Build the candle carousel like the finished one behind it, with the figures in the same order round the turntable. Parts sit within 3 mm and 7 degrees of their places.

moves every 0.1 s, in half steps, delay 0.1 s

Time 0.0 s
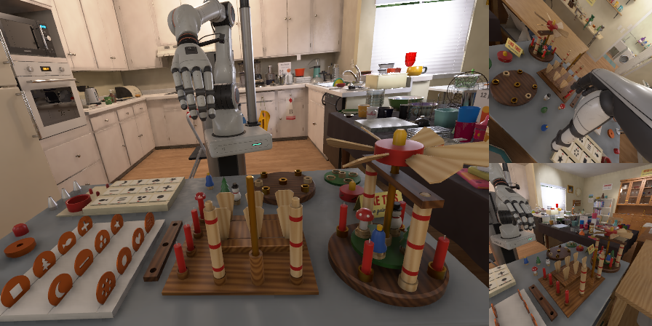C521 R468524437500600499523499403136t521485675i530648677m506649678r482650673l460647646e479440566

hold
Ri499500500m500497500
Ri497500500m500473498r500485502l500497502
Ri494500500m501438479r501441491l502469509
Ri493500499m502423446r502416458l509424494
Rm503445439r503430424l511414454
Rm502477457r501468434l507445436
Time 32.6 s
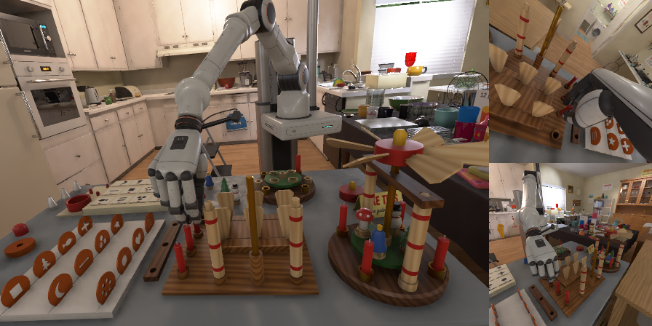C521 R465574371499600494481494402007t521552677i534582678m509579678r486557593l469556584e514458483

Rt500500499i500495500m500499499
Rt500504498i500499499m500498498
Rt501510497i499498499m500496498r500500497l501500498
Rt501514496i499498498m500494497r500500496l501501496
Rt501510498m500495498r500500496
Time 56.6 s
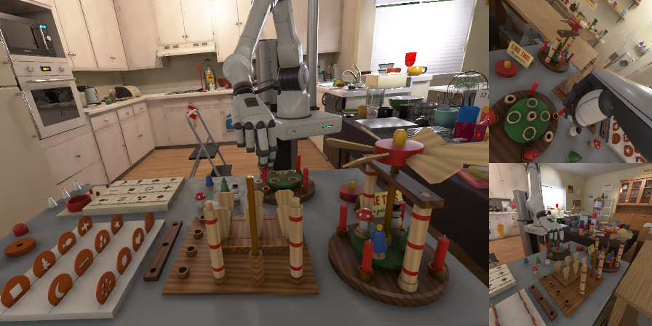C521 R508562412501600494523494403002t521556676i534580678m509578677r485560580l469559572e535430512

R502504501
hold
hold
R500500503
R500504503501500498500
R500506503
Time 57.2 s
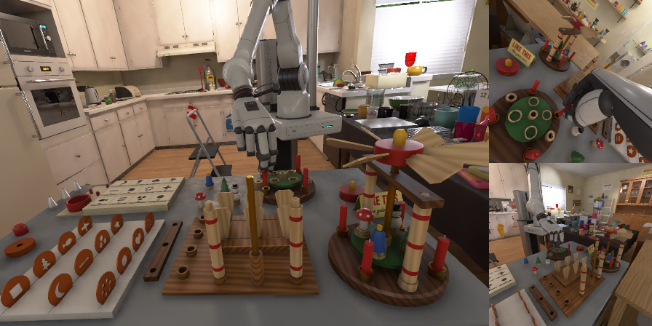C521 R508564412502600495523494403002t521556676i534580678m509578677r485560580l469559572e534430511

R500508500500500497500
R500508500500500497500
R499510502500500497500
R499508502
R499508502
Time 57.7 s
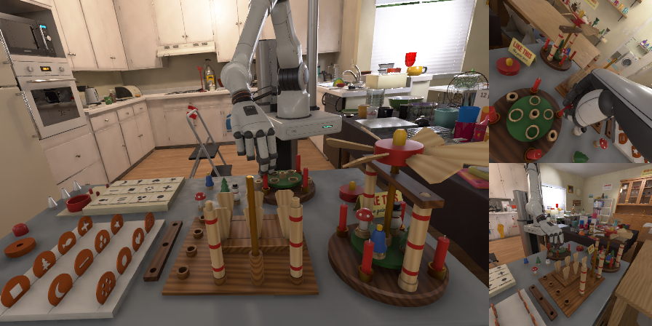C521 R508566412504600495523494403002t521556676i534580678m509578677r485560580l469559572e532432509

R502510501t502509497i499492497r500501499
R502510501
R502510501
R500512503
R500514503
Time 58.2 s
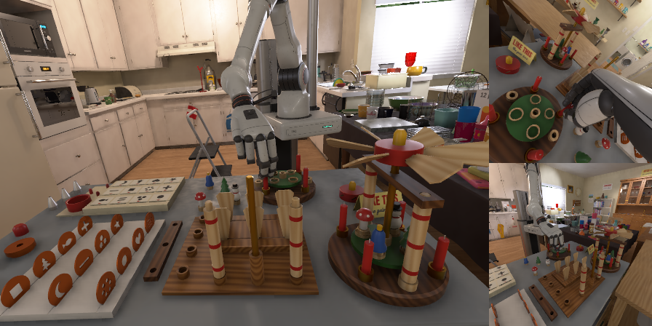C521 R508569412504600495523494403002t521555676i534579677m509578677r486561579l469559572e531433507

R500514503
R502514501
hold
R502498501
hold
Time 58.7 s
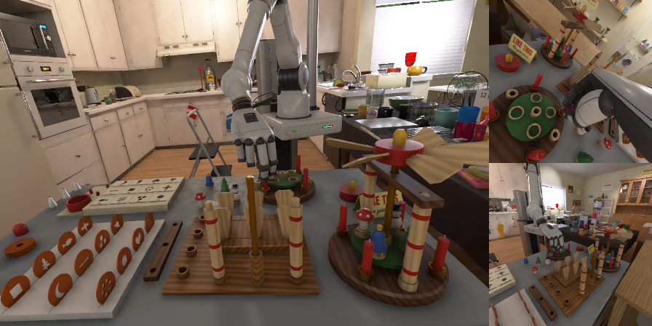C521 R508571412504600495523494403002t521555676i534579677m509578677r486561579l469559572e531433506

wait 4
R500500503i498494498m500498499
R500502503t501504499i499497499m500499500
Rt500499500i500501500m500501500
hold
R502500501t500498500i500502500m500502500
R502496501t500498500i500502500m500503500
R500480503t500496500i500504500m500505500
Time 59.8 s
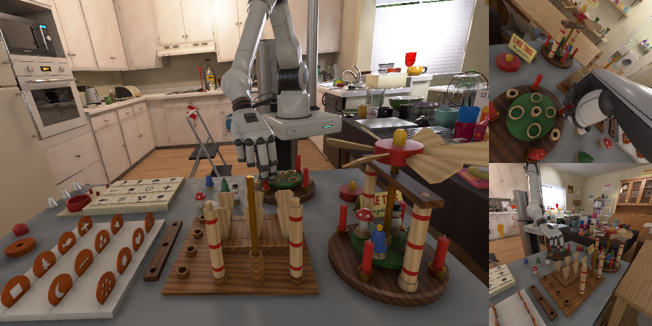C521 R508571412504600495523494403006t520553676i534581678m509579677r486561579l469559572e531433506

R500462503t501491500i500509500m500511501r500498506l501498505
R499454502r500498505l500498505
R497456497t501494500i499505500m500506501r500497510l501497508
R496460480m500501500l500499505
R494460458500502500500r500500505l500500504
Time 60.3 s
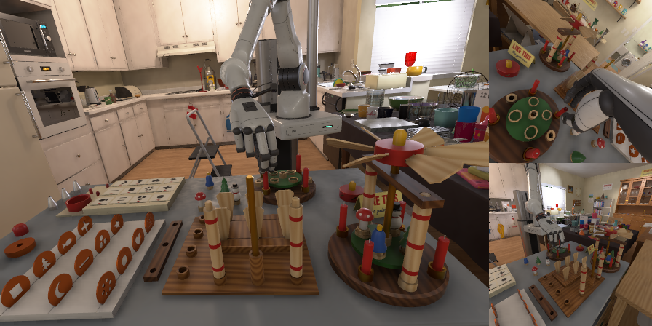C521 R508561412504600495522494403025t521544676i534590678m509590678r486558588l469556579e534430511

R493456432500504500500r500500503l501500502
R491448413500506500500r500500503l501500502
R489442400499508502500l501500502
R489440394497510503500r500500502l500500502
R489438392496510502500
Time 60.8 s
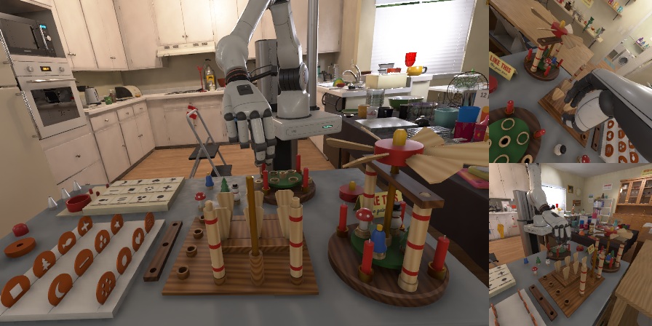C521 R505548390503600495517494402026t522543676i533590678m509590678r486557593l469556583e533434503

R490438390496512502500l501499501
R490438387496512502500l501499501
R489442392496510502500
R489448392496510502500
R489456397495508503500
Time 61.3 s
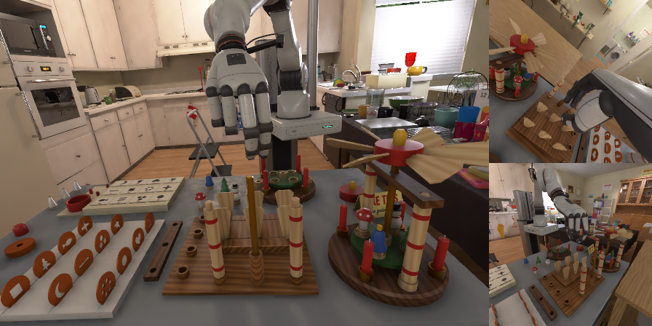C521 R501532359502600494508494400026t522543676i533590678m509590678r486557594l470555585e531446486

R492470406495506503500
R492486418496506502500
R495510439
R499532465494502500500
R500544484
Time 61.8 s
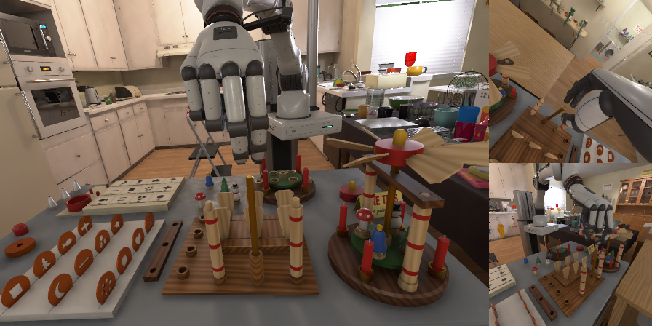C521 R499529338501600494503494400026t522543676i533590678m509590678r486557594l470555585e528464472

R500548494
R500544500
R500536500
R502520501
R502510501500500500500
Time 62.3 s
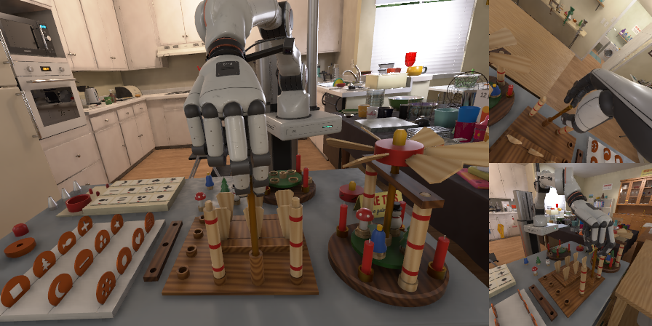C521 R499540335501600492502492400026t522543676i533590678m509590678r486557594l470555585e527466471

hold
hold
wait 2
R502496504
hold
R502496504
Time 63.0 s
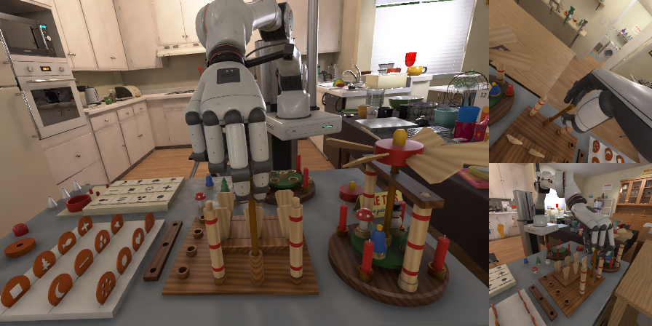C521 R499541335501600492502492400026t522543676i533590678m509590678r486557594l470555585e527466471

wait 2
Rm500499500
Rt500503500i500497500m500496500
hold
Ri500496500m500496500
R500496503t500502500i500496500m500496500
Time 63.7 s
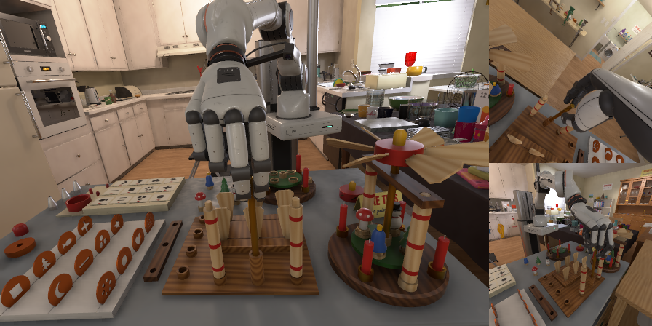C521 R499541336501600492502492400020t522546676i533588678m509587678r486557594l470555585e527466471

Rt500502500m500496500
Ri500496500m500496500
Rt499503500i500496500m500496500
Ri500496500m500496500
Rt500503500i500496500m500496500
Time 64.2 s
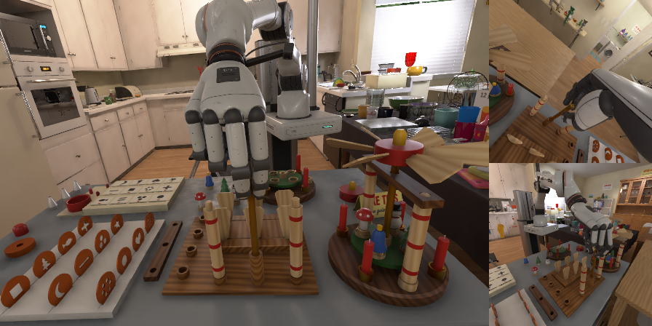C521 R499541336501600492502492400011t521549676i533582678m509581678r486557594l470555585e527466471

Rt500503500i500496500m500496500
Ri500496500m500495500
Rt500503500i500496500m500496500
Rt500500501i500495500m500501500
Rt500502499i500499499m500499499r500500499l500500499
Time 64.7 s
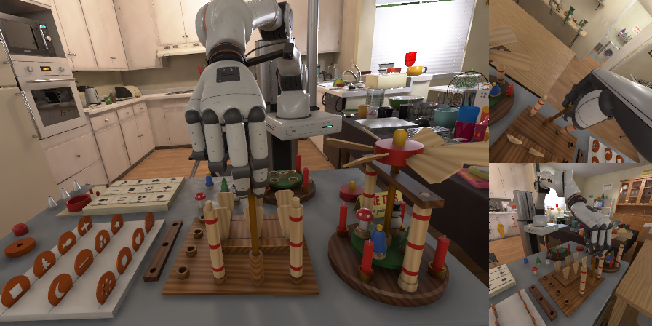C521 R499541336501600492502492400003t521552676i534577678m509575678r486557594l470555585e527466471

R502496504t501506498i499498499m500497498r500500496l500501497
R502478504t501508497m500496498l501501496
R502458501i499497499m500495498r500500496l501501496
R502442501t501508498i499495498r500500496l501501496
R502438504t500506498i499496498r500500496
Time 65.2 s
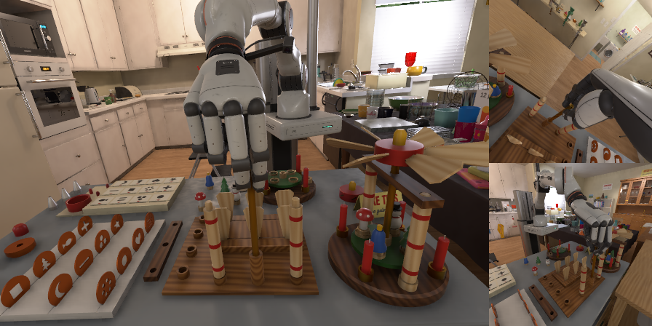C521 R499535336501600492502492400001t522554676i534576678m509575677r486557589l470557580e528465471

R500436503t500507498i499496498r500501496l500501497
R502436504500498500500t501509498m499495498r500501496l500501497
R506436521500490500500t501510497i499495498r500501496l500501497
R511436542500482500500r499501496l500501497
R519440575500472500500t501510497m500495498r499501497l500501497
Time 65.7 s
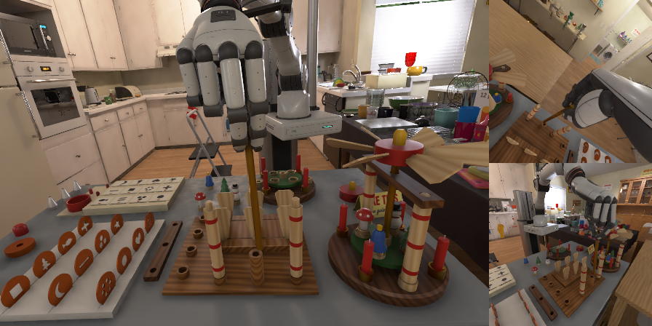C521 R500519338501600491507491401000t522555676i534576677m508574677r486558583l469558575e528459475

R527454603501462498500r499501497
R532464621501452498500
R531476626503446500500r500502499
R532486627504442498500
R534490628504440498500
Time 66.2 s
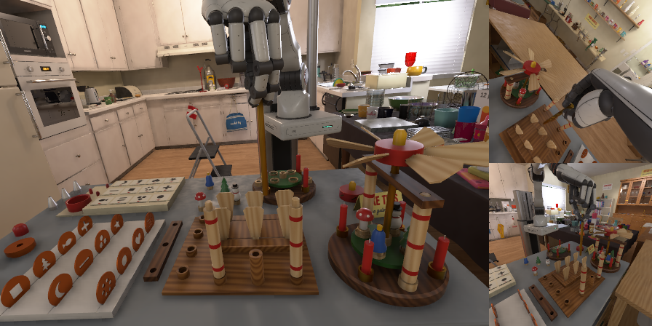C521 R507509367502600491546491412000t522555676i534576677m509574678r486560580l469559572e530440494

R534492628505438497500
R534492628505438497500
R532496627505440497500
R534498628505442497500
R534506625507448498500
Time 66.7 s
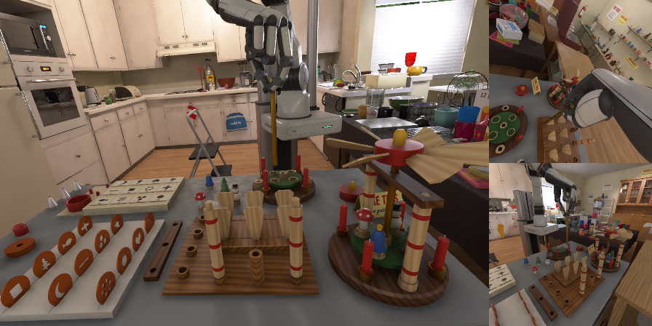C521 R516508401505600493586492450000t522555676i534576677m509574678r486560580l469559572e533432508

R532514616507456498500
R524530593508466497500
R516542567508476497500
R510550538507486498500
R504552514506494500500
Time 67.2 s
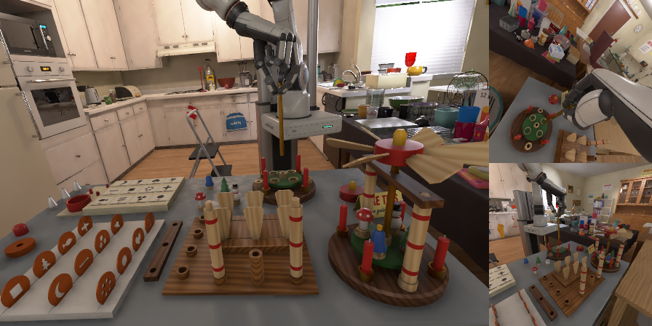C521 R523515425507600496598492480000t522555676i534576677m509574678r486560580l469559572e537428515

R502550504t500507498i498495499m500496498r500501499
R502538501t500506498i499496499
R500520503t500507498i499495499
Rt500509497i499494498
Rt500510497m499495498
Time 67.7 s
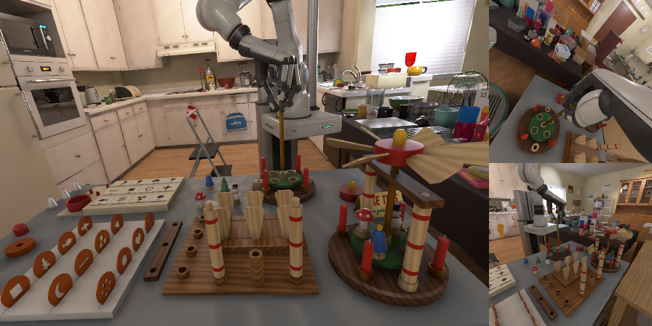C521 R523525426507600499598493481000t522555676i534576678m509574678r486561579l469559572e535430512

Rt500506498i499496498m500497498
hold
hold
hold
hold
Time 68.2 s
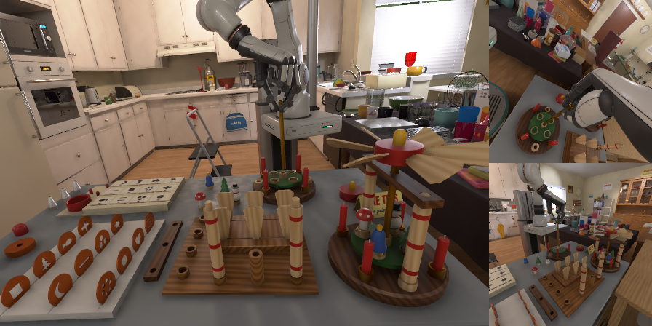C521 R523525426507600499598493481000t522555676i534576678m509574677r486561579l469559572e535430512

hold
R500500500
hold
hold
hold
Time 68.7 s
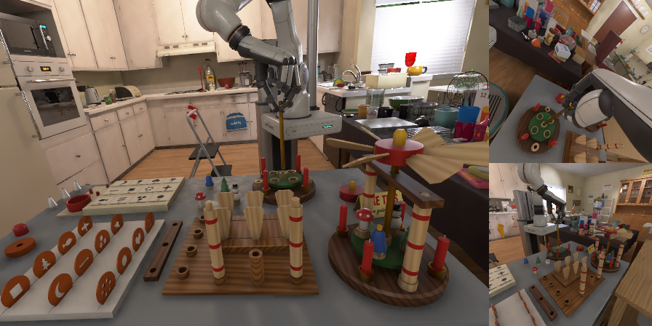C521 R523525426507600499598493481000t522555676i534576678m509574677r486561579l469559572e535430512

hold
hold
hold
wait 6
R502500501
R502502501
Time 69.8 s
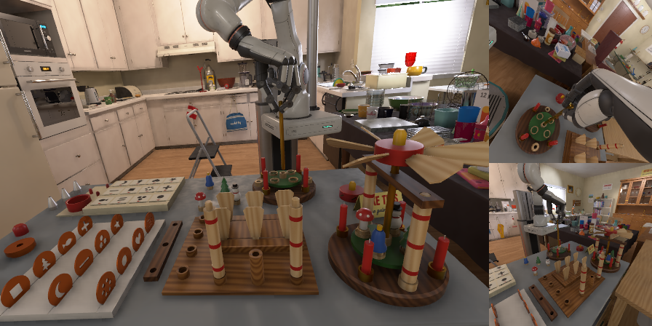C521 R523525426507600499598493481000t522555676i534576678m509574677r486561579l469559572e535430512

R503502500
R503502500500500503500
R503502500
hold
R502502501
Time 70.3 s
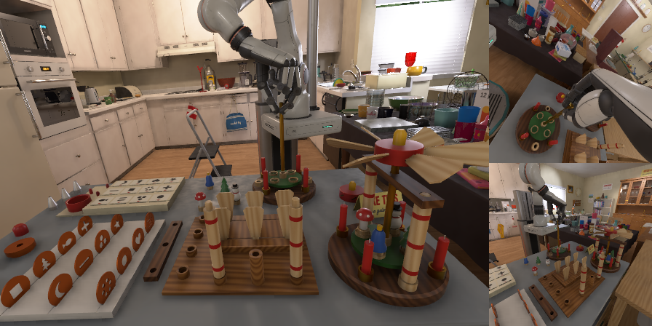C521 R523526426506600499598494481000t522555676i534576678m509574677r486561579l469559572e535430511

R502504501
R502508501
R502508501
R500510503
R500510503
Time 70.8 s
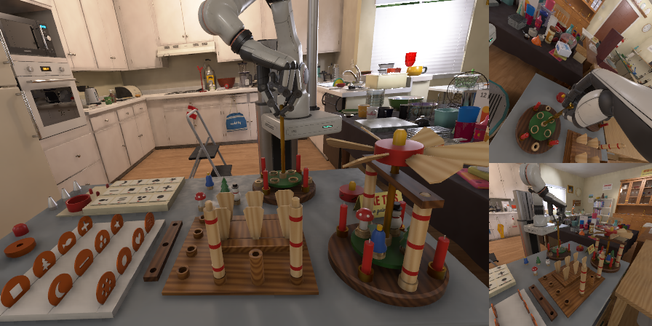C521 R523528425506600499598494481000t522555676i534576678m509574677r486561579l469559572e535430511

R500510503
R502508501
R502508501
R499510502
R499510502
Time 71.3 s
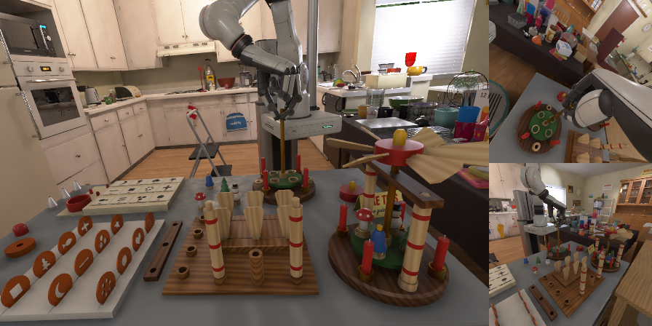C521 R523531426506600499598494481000t522555676i534576678m509574677r486561579l469559572e534431510

R502510501
R502508501
R500508503
R500510503
R502510501
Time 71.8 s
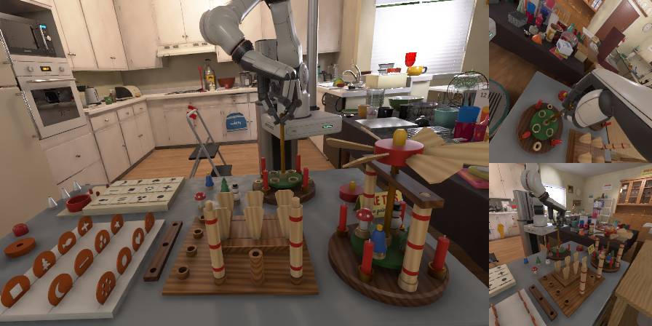C521 R523534426506600499598494481000t522555676i534576678m509574677r486561579l469559572e534431509

R502510501
R500508503
R500508503
R500510503
R502508501
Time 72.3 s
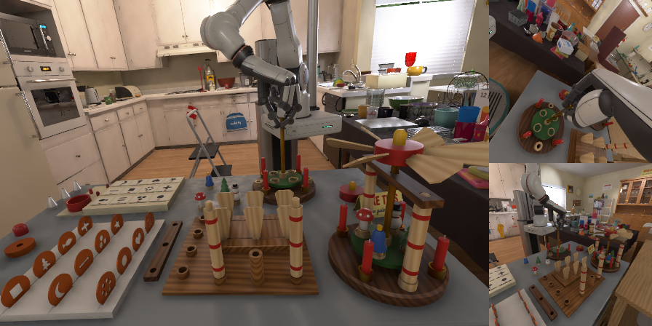C521 R523537426506600499598494481000t522555676i534576678m509574677r486561579l469559572e533432508

R500498503t500507498i498496499m499496499
Rt500508498
hold
Ri499495498m500496498
R500500500
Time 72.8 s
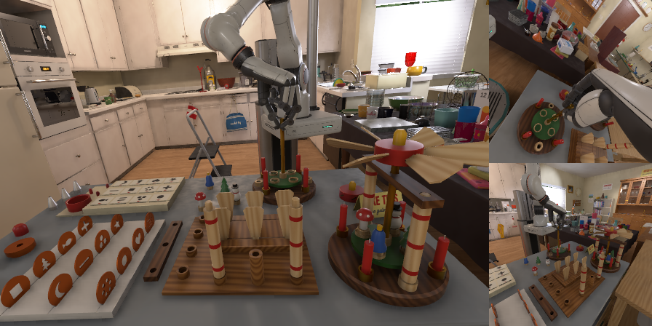C521 R523537426506600499598494481000t522555676i534576678m508573678r486561579l469559572e533432508

hold
hold
Rt500504498i499500499m500501499r500499502l501499502
Rt499495500i500508500m500510500r500499506l501499505
R502502501t499489501i501513501m500515501r500495510l502496509
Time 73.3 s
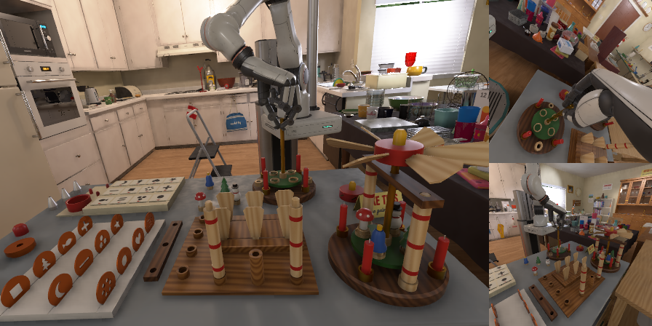C521 R523537426506600499598494481002t522555675i534579677m509576677r486560582l469558574e533432508

Rt499487501i501512500m500515501r500497511l501497509
Rt500492501i499509500m500511501
Rt500497500i499503500m500504500r500500503
Ri499500500m501500500r500500502l500500502
Rm500498500
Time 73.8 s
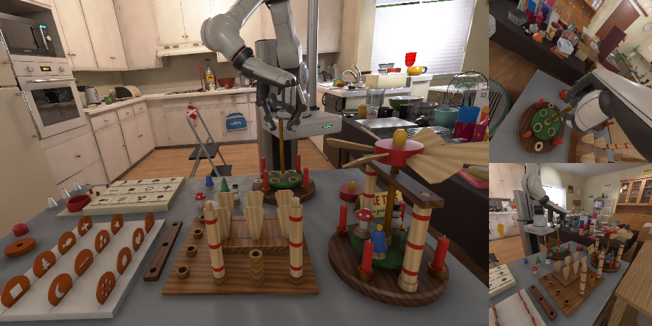C521 R523538425506600499598494481027t522543677i534591678m509592678r486557593l470555584e533432508

Ri500499500
R500496503
hold
R500494503
R499480502
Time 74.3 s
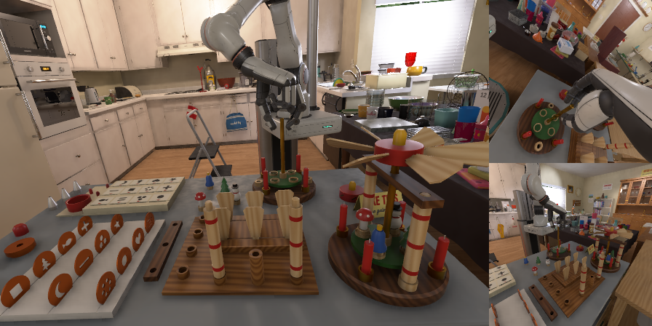C521 R523537426506600499598494481026t521543677i534590678m509590678r486557594l470555585e533432508

R497460500
R497446503
R496438502502504501500
R487430502503516500500
R479428503504526498500
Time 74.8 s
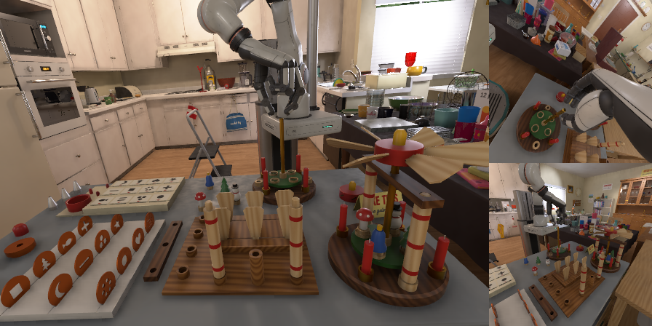C521 R521522426506600499597494476026t521543677i534590678m509590678r486557594l470555585e536429513

R465450501503528497500
R450476499503530497500
R439512500504538498500
R431538500504548498500
R428558500504556498500
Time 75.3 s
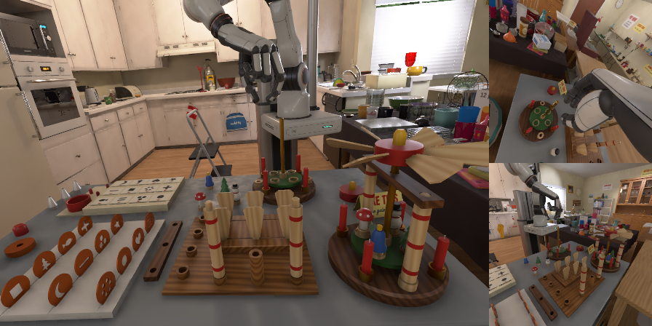C521 R508519426509600501583493444026t521543677i534590678m509590678r486557594l470555585e533428517

R428568500504562498500
R433572500506564500500
R436574500506564500500
R438576501503564500500
R439580500502562501500
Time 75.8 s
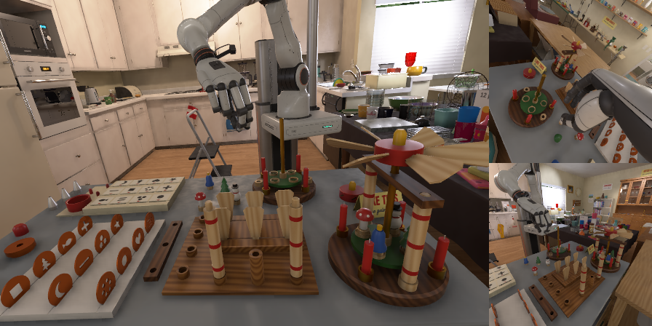C521 R489539425514599501537496407026t521543677i534590678m509590678r486557594l470555585e528429518

R439588500504564501500
R441596501504562501500
R453594502503552503500
R469586502503540503500
R486568501502526504500
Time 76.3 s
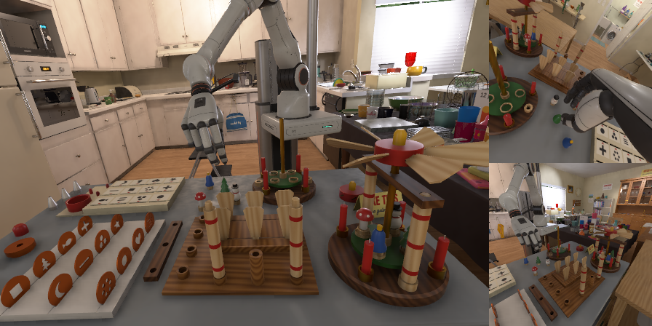C521 R475563425516599498487500401026t521543677i534590678m509590678r486557594l470555585e522433513

R499546502500512506500
R504522501
R504508501
hold
hold
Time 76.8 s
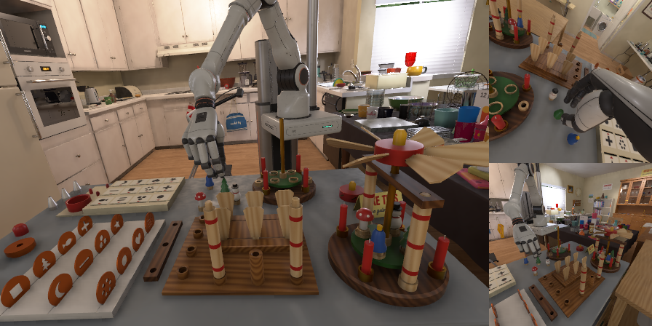C521 R474569424514599498481500402026t521543677i534590678m509590678r486557594l470555585e520435511

R502498501
R502502501t500497500i500503500m500503500
R504518501t500493500i500507500m500507500
R507536501
R508548499
R508550499
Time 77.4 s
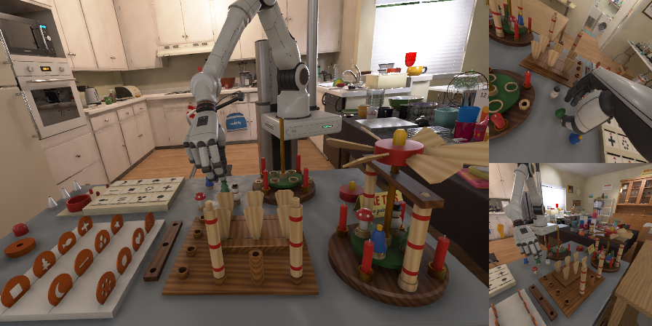C521 R475575424514599498482500402039t521536677i534597678m509596678r486557594l470555585e518437508

R508544499
R507536501
R504520501
hold
hold
